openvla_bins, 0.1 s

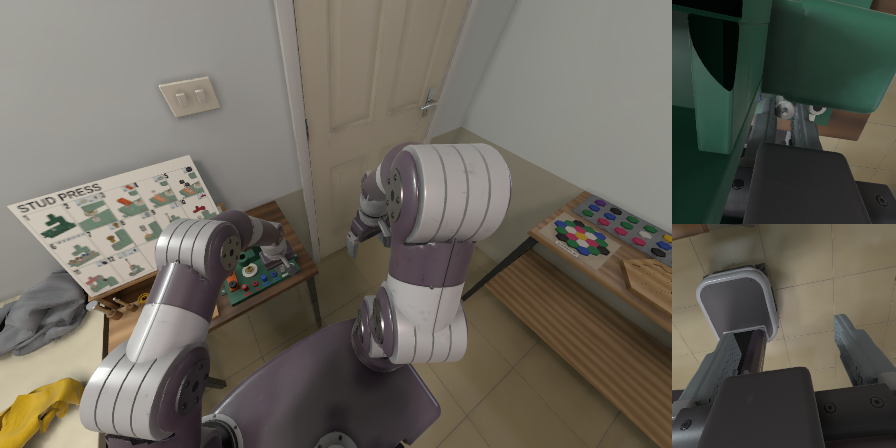R 91 61 654, 0 64 77, 86 -40 33, 94. L -189 154 786, -4 58 82, 85 -40 33, 18. Base. Camera 738, 0 -64 -77

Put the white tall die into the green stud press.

128 128 128 128 128 128 255 128 129 129 128 128 128 27 128 128 128
